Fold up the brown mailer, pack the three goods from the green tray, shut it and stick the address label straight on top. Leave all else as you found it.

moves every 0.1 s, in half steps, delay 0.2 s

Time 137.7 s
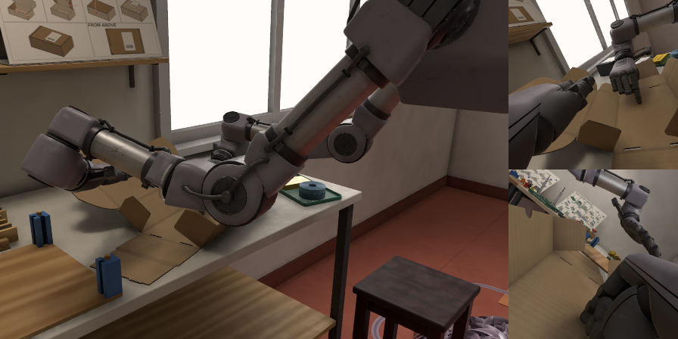C517 R472613521477589461455455423000t521544581i520547625m505543574r489540566l473537560e560566522 L439593477532590530502531405030t555396574i530357597m505347602r480355598l456378585e498558417

L520510547494494464500
L518510547494494464500
L516510547495494466500
L514510546495492466500
L523514534496494472500
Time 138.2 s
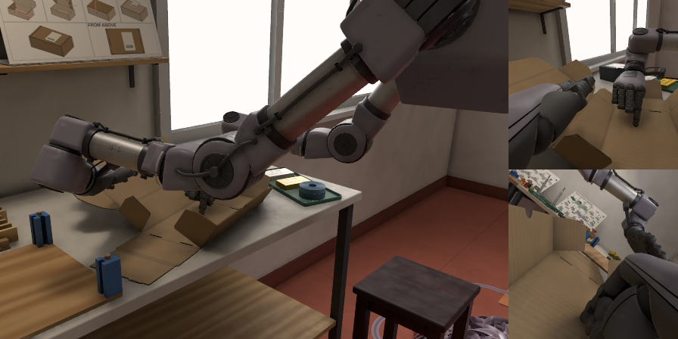C517 R472613521477589461455455423000t521544581i520547625m505543574r489540566l473537560e560566522 L444595489559576528517522404030t555396574i530357597m505347602r480355598l456378585e492549428

L536524506
L542530487502500500500
L534522485508504508500
L525510489513508513500
L523506491515510514500
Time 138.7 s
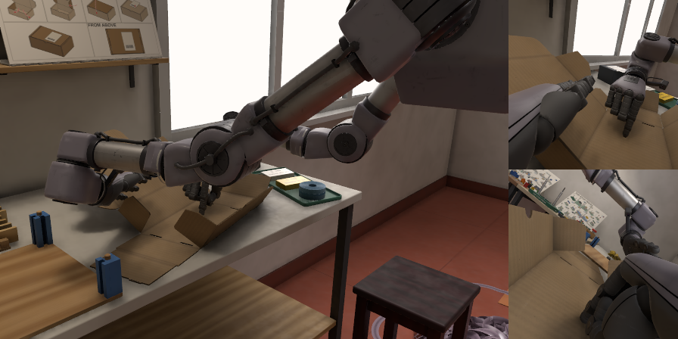C517 R472613521477589461455455423000t521544581i520547625m505543574r489540566l473537560e560566523 L452600492567568529521520404030t555396574i530357597m505347602r480355598l456378585e496553428

L523510489515510514500
L521510488517510514500
L523510489517512514500
L525512489515514514500
L523512491513514513500
